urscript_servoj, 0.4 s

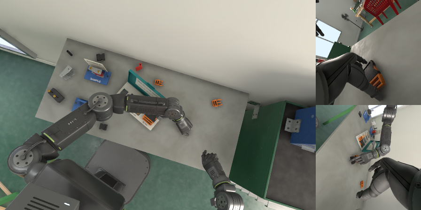R joints 77 99 -82 123 112 -40 -80, 433 -347 1022, 55 -9 -83, 16 99 0, 44, tips 13 1 105, 12 77 105, 5 37 62, -9 34 56, -19 34 49. L joints 67 -6 -84 55 96 -56 -73, 498 -188 863, 21 -11 -97, 48 88 0, 61, tips 13 11 103, 13 -89 104, 5 -37 63, -9 -34 56, -18 -33 50. Torso joints 734. Base. Camera 370 -91 1911, 14 7 -99, 56 -83 2
servoj([1.3385, 1.7318, -1.4228, 2.1485, 1.9618, -0.7031, -1.3949]) # right
rq_move(117) # right
set_thumb([0.013, 0.001, 0.105]) # right
set_index([0.012, 0.077, 0.105]) # right
set_middle([0.005, 0.037, 0.062]) # right
set_ring([-0.009, 0.034, 0.056]) # right
set_little([-0.019, 0.034, 0.049]) # right
servoj([1.1750, -0.0971, -1.4582, 0.9629, 1.6745, -0.9738, -1.2745]) # left
rq_move(62) # left
set_thumb([0.013, 0.011, 0.103]) # left
set_index([0.013, -0.089, 0.104]) # left
set_middle([0.005, -0.037, 0.063]) # left
set_ring([-0.009, -0.034, 0.056]) # left
set_little([-0.018, -0.033, 0.050]) # left
set_torso([0.734])
set_base([0.000, 0.000, 0.0000])

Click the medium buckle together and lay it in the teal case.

set_middle([0.005, 0.036, 0.063]) # right
set_little([-0.018, 0.034, 0.048]) # right
servoj([1.1725, -0.0935, -1.4606, 0.9712, 1.6698, -0.9695, -1.2697]) # left
rq_move(91) # left
set_thumb([0.013, 0.003, 0.104]) # left
set_index([0.013, -0.081, 0.105]) # left
set_middle([0.006, -0.036, 0.063]) # left
set_ring([-0.009, -0.033, 0.056]) # left
set_little([-0.017, -0.033, 0.050]) # left
set_base([0.000, 0.000, -0.0001])
